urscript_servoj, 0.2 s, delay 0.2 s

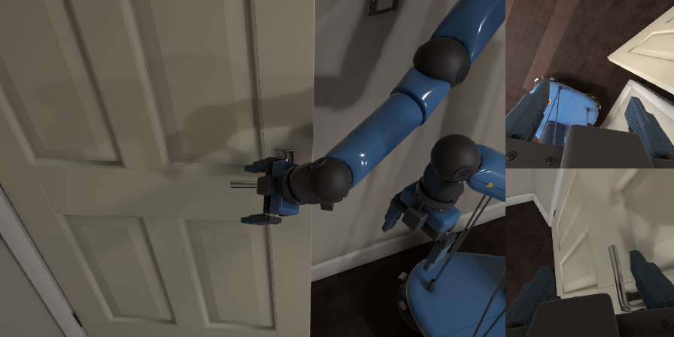R joints -25 53 32 -51 -78 47, 749 -91 1090, 45 -63 -63, -38 -78 50, 94. L joints -13 12 112 0 -113 31, 509 117 1066, 19 -4 -98, 30 -95 10, 94. Torso joints 820. Camera 938 630 1942, -18 -67 -72, -94 33 -7
servoj([-0.4365, 0.9306, 0.5514, -0.8874, -1.3658, 0.8192]) # right
rq_move(0) # right
servoj([-0.2271, 0.2155, 1.9536, -0.0004, -1.9756, 0.5380]) # left
rq_move(0) # left
set_torso([0.820])

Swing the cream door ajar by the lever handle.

halt
